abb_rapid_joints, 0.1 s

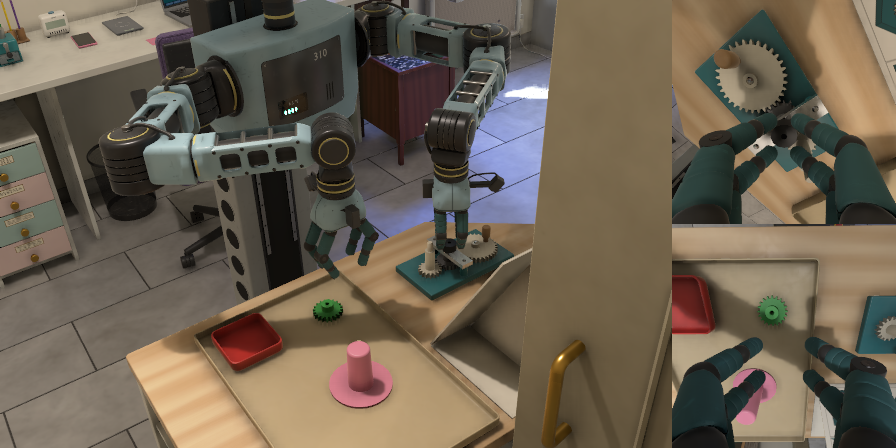R joints 99 52 -93 106 -84 93 151, 466 -211 132, 1 -1 -100, 13 99 0, 39, tips 19 -27 131, 19 27 131, -19 27 131, -19 -27 131. L joints 91 15 -94 81 -89 87 22, 497 17 75, 0 1 -100, 73 -69 0, 12, tips 19 14 131, 19 -14 131, -19 -14 131, -19 14 131. Torso joints 661. Base. Camera 1233 -799 862, -66 50 -56, 64 77 -7
T_ROB_R: MoveAbsJ [99.1,52.4,-93.1,105.8,-84.1,92.5,150.6], vmax, fine, tool0;
T_ROB_R: g_MoveTo 38.7;
T_ROB_R: Set_thumb [18.6,-27.5,131.5];
T_ROB_R: Set_index [18.6,27.4,131.3];
T_ROB_R: Set_middle [-18.6,27.3,131.4];
T_ROB_R: Set_ring [-18.6,-27.1,130.9];
T_ROB_L: MoveAbsJ [91.2,15.4,-93.8,81.0,-88.6,86.9,22.2], vmax, fine, tool0;
T_ROB_L: g_MoveTo 12.1;
T_ROB_L: Set_thumb [18.6,14.2,131.3];
T_ROB_L: Set_index [18.6,-14.1,131.3];
T_ROB_L: Set_middle [-18.6,-14.3,131.0];
T_ROB_L: Set_ring [-18.6,14.3,131.0];
Set_torso [660.7];
Set_base [0.0,0.0,0.0];

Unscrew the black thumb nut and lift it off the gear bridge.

T_ROB_R: g_MoveTo 38.8;
T_ROB_R: Set_thumb [18.7,-27.4,131.5];
T_ROB_R: Set_index [18.6,27.3,131.4];
T_ROB_R: Set_middle [-18.6,27.2,131.4];
T_ROB_R: Set_ring [-18.6,-27.2,130.9];
T_ROB_L: MoveAbsJ [90.9,15.8,-93.5,81.7,-89.1,86.7,-9.6], vmax, fine, tool0;
T_ROB_L: Set_index [18.6,-14.3,131.3];
T_ROB_L: Set_middle [-18.6,-14.2,131.1];
T_ROB_L: Set_ring [-18.6,14.3,131.1];
Set_base [0.1,0.0,0.0];
